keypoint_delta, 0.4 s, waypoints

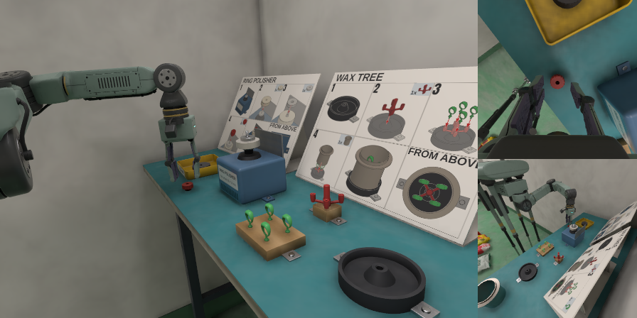R -169 253 762, 0 100 -1, 100 0 -4, 48. Camera 305, -3 29 96, 100 10 0

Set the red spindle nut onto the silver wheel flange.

R501530500
